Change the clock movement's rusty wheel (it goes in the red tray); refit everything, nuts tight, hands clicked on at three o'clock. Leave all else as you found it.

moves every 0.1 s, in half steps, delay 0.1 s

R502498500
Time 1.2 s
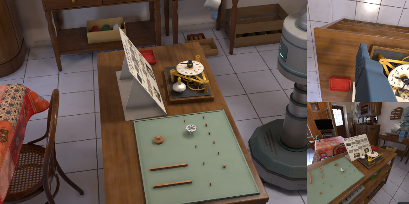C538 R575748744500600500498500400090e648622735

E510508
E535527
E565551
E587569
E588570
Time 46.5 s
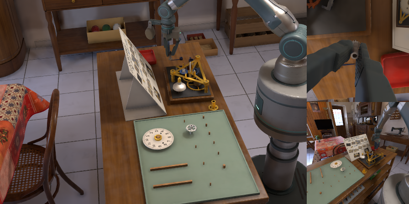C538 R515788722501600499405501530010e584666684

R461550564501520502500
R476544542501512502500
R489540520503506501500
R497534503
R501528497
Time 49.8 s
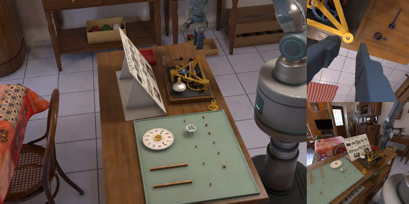C538 R552772716498599511481489598030e611642673

R500508498
hold
hold
R502512498
R502530498
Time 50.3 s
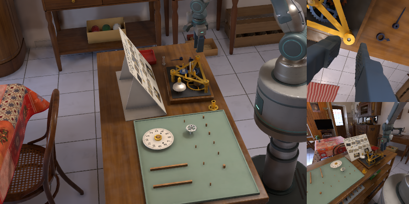C538 R552774716498599510481489598030e610643674

R502544498
R500546498
R502542498
R502530498
R503514495
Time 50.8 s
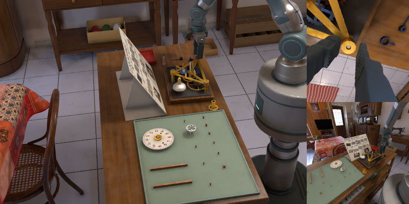C538 R552785716499599510480490598030e604647678

R502504492
hold
R503498496
R503498496500500500469
hold
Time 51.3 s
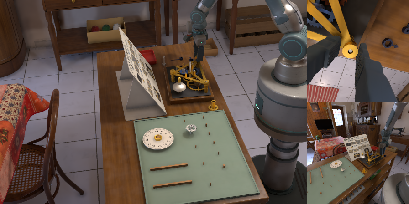C538 R552787715498599510481489598030e603648678

hold
hold
hold
hold
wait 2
R499498496498470500500
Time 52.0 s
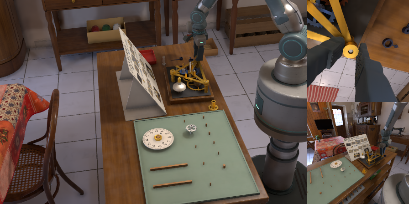C538 R552787715498599511480489597024e603648678

R497496493498438500500
R494496490499412502500
R494496489499396502500
R497496486500388500500
R499496484500388500500
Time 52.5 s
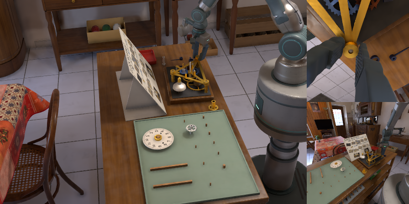C538 R550787714492599505417490555024e604647679

R502496484500388500500
R504496483500388500500
R507496484500388500500
R509496484500388500500
R512496486500388500500
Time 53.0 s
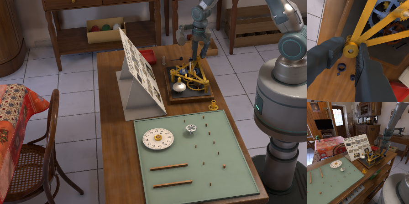C538 R549787711491600496410490457024e604648680

R514496489498386499500
R514496491497386500500
R516496494498388501500
R516496496500388500500
R516496499500388500500
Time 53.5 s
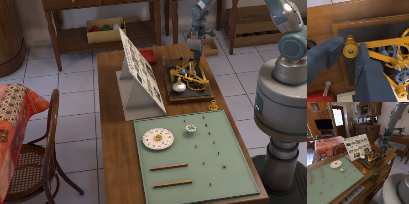C538 R552787708499600490491490401024e603649681

R516496502500388500500
R516496504500388500500
R515496507500388500500
R511496509501388498500
R509496511501388499500
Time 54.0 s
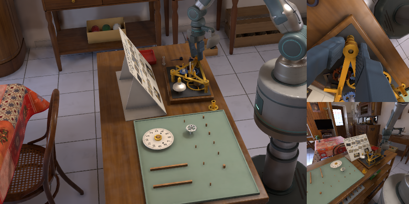C538 R555787710508600494580490441024e602650681

R506496511500388500500
R503496512500388500500
R501496512500390500500
R498496510502404500500
R499496506502424500500
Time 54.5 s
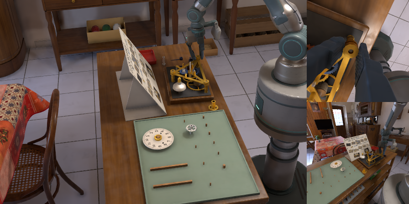C538 R556787713509600503593490534024e601649679

R499496502500456500500
hold
hold
hold
R501496498501500498510
R501496498501500498507
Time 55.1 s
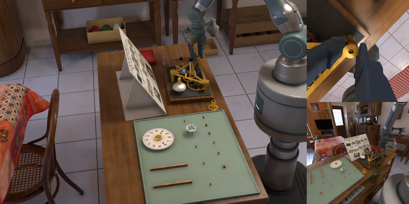C538 R555787713509599505585490552024e601649679

hold
hold
R502496497502516501500
R508492495502546501500
R512492491500576500500
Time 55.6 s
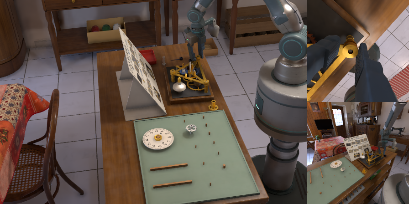C538 R556787713510599505591489539031e602649679

R510494487500596500500
R504496483500608500500
R499498482500612500500
R495498482500612500500
R492498484500610500500
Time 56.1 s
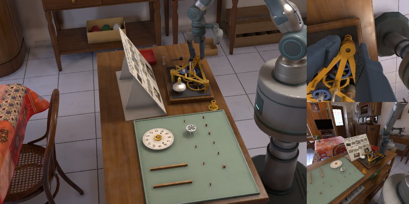C538 R556786710510599496589490456031e602649680

R490496488500610500500
R487496490499612501500
R487498494499612502500
R486498497500610500500
R486498499500610500500
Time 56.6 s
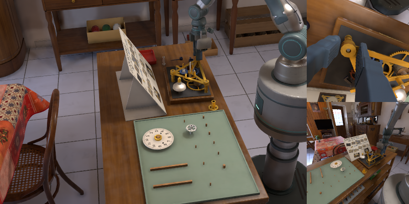C538 R553786708500599489498489401031e603649681

R486496500500612500500
R487496505500612502500
R488496508501610502500
R493498510500610500500
R495498512500612500500
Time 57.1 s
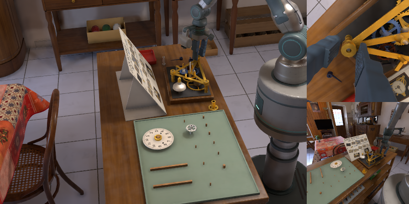C538 R549786710491599494414490450031e604648680

R496498514500612500500
R499498515502612501500
R504498515502612500500
R507496513502612500500
R510496512500612500500
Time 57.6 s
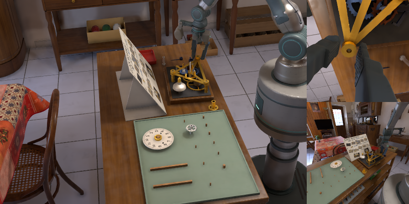C538 R549786713490599504408490539031e605647679

R513496511500612500500
R514500507502602499500
R514504498501588498500
R512504495500562500469
R507500498502528501500
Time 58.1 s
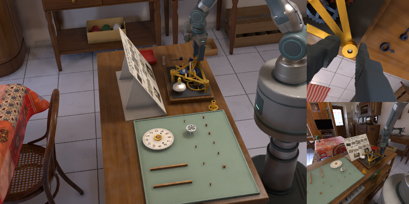C538 R551787715497599510474490596031e603648678

hold
R503498496500500500500
hold
R502498498
R500498498500484500500
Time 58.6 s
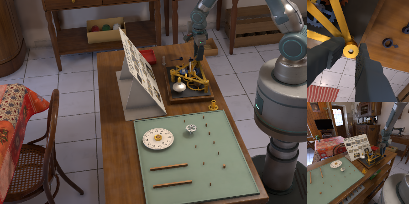C538 R552787715498599510481490598024e603648678

R497498495500456500500
R496498491500426500500
R495498490500404500500
R496498486500392500500
R497498485500388500500
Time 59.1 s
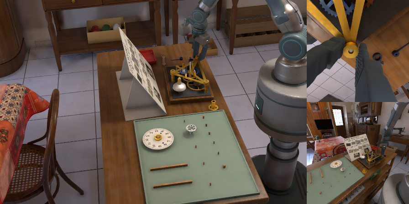C538 R550787714493599508430489570024e604647678

R500498484500388500500
R502498483500388500500
R506498484500388500500
R507498485498388500500
R510498485498388498500
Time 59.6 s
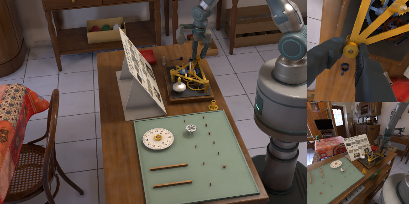C538 R549787711490599498404489476024e605647680

R513498488500388500500
R513498489500388500500
R515498492499388499500
R517498496499388498500
R516498497500388500500
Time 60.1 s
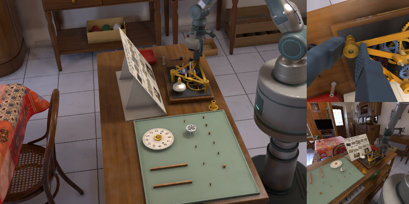C538 R551787709497599490471490405024e604649681

R516498501500388500500
R516498502500388498500
R515498505500388498500
R512498508500388500500
R510498510500388500500
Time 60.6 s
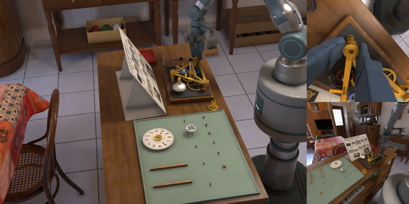C538 R554787709506599492566490426024e602650681

R508498512501388499500
R504498511502388499500
R502498512500388500500
R499498510500398500500
R499498508502412500500
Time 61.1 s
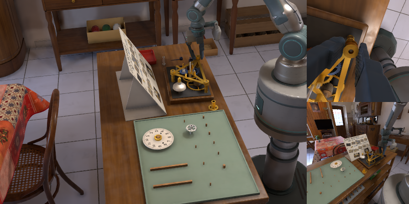C538 R556787712510599502596490527024e601650679

R498498506502440501500
R499498502500472500500
hold
R501498498
hold
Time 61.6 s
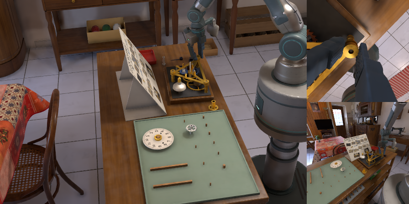C538 R555787713509599505585490552024e601649679

R501498498502502501510
R501498498502500501507
hold
hold
R502496497500518500500
R509492494500546500500
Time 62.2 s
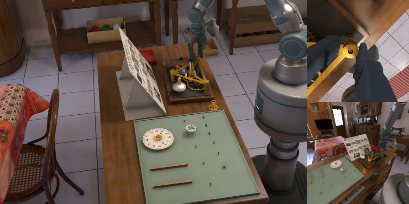C538 R555787713509599505585490551031e601649679

R512490491500574500500
R510492487500596500500
R504496484500608500500
R499498482500612500500
R495498482500612500500
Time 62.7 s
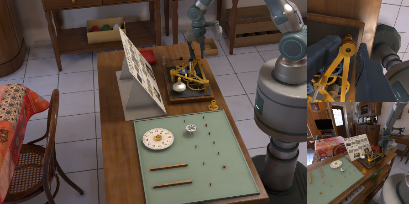C538 R557786711510599499598490485031e602649679

R492498484500610500500
R490498488500610500500
R487498490499612501500
R488496492499612502500
R486496497500610500500
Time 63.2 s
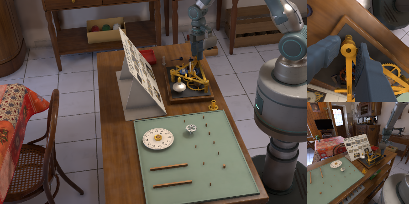C538 R554786708503599490528490405031e603649680

R486496499500610500500
R486498502500612500500
R487498505500612502500
R488498508501610502500
R493496510500610500500
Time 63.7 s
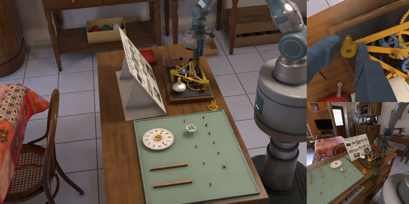C538 R550786709493599492433490426031e604648680

R495498512500612500500
R496498514500612500500
R499498515502612501500
R504496515502612500500
R507496513502612500500
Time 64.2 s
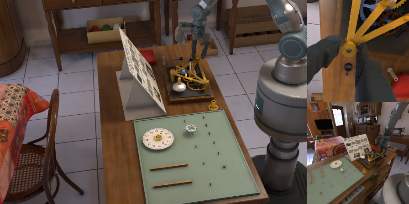C538 R548786712490600501401490509031e605647679

R510496512500612500500
R512498509500612500500
R515500505500602500500
R514504501503588500500
R511504497503562499469
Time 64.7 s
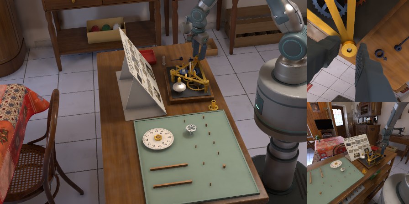C538 R551786715495600508454490589031e604647678

hold
R503498497500506500500
hold
R502498498
hold
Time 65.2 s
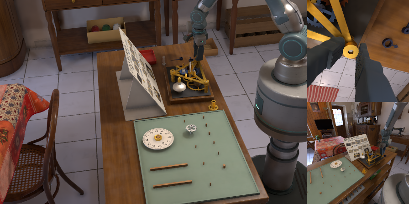C538 R552787715498599510480490597024e603648678

R500498498500484500500
R499498496500456500500
R496498493500428500500
R495498490500404500500
R496498486500392500500
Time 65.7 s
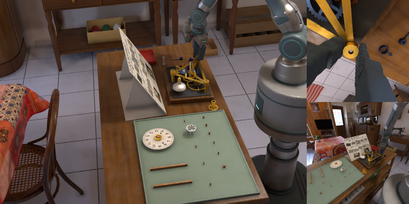C538 R551787715495599509445490583024e604647678

R499498486500388500500
R500498484500388500500
R503498485498388501500
R506498484498386501500
R507498485500386500500
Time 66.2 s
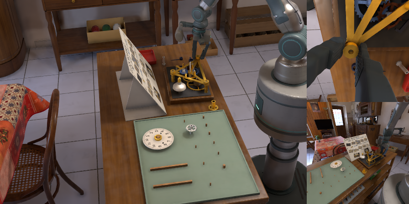C538 R549787712490599500401490497024e605647680

R510498487500388500500
R513498488500388500500
R513498489500388500500
R515498492500388500500
R517498496499388498500
